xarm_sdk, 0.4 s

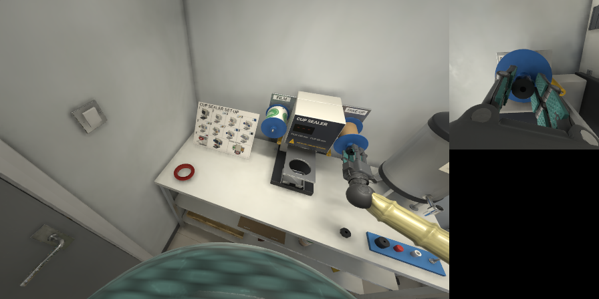R 681 -532 298, 95 -31 0, 10 32 -94, 38. Base. Camera 131 5 841, 70 5 -72, 7 -100 0
arm.set_servo_cartesian([680.8, -532.2, 297.8, -90.1, 19.8, -108.1])
arm.set_gripper_position(292)
base.move(0.0, 0.0, 0.0)

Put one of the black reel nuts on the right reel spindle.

arm.set_servo_cartesian([681.9, -532.7, 295.3, -90.1, 29.0, -108.1])
arm.set_gripper_position(256)
